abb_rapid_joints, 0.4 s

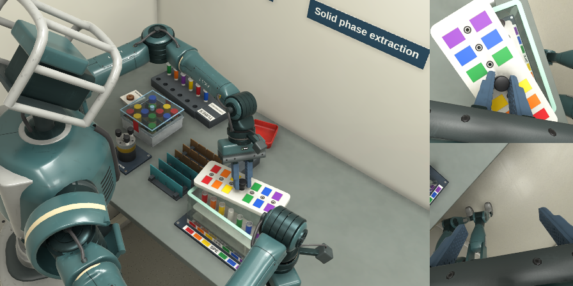R joints 103 77 -83 110 -80 108 -145, 381 -380 276, 0 0 -100, 0 -100 0, 110. L joints 99 22 -99 90 -72 66 -28, 472 -15 188, -2 -35 -94, -100 6 0, 21. Torso joints 443. Base. Camera 59 -855 1188, 27 68 -68, 95 -32 6
T_ROB_R: MoveAbsJ [103.0,77.0,-82.6,110.2,-80.2,107.7,-145.1], vmax, fine, tool0;
T_ROB_R: g_MoveTo 110.0;
T_ROB_L: MoveAbsJ [98.8,21.7,-99.0,90.1,-72.2,66.2,-28.3], vmax, fine, tool0;
T_ROB_L: g_MoveTo 20.9;
Set_torso [442.6];
Set_base [0.0,0.0,0.0];

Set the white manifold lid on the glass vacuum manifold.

T_ROB_R: MoveAbsJ [103.0,77.0,-82.6,110.3,-80.2,107.7,-145.0], vmax, fine, tool0;
T_ROB_L: MoveAbsJ [98.0,19.0,-97.1,92.0,-71.0,68.0,-35.1], vmax, fine, tool0;
T_ROB_L: g_MoveTo 0.0;
Set_base [0.1,-0.1,0.0];
